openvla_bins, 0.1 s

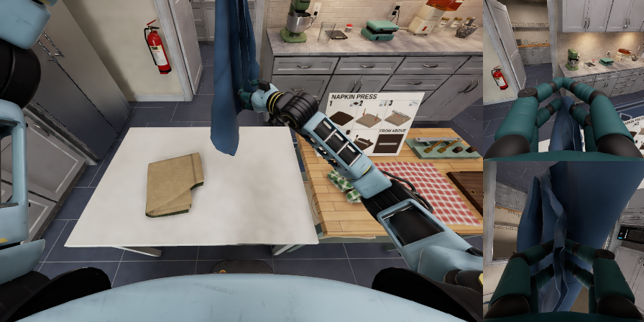R 14 -231 537, -57 -50 65, -77 61 -19, 0, tips 19 -12 128, 19 5 127, -19 8 128, -19 -8 128. L -31 -474 291, 24 -68 69, 97 20 -14, 0, tips 19 4 131, 19 -6 132, -19 -9 130, -19 4 131. Base. Head 0 54. Camera 740, 0 -58 -81

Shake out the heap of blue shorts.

128 127 126 128 128 128 0 128 128 128 128 128 128 128 128 128 128 128 128 128 127 126 128 128 128 0 128 128 128 128 128 128 128 128 128 128 128 128 128 128 128 128 128
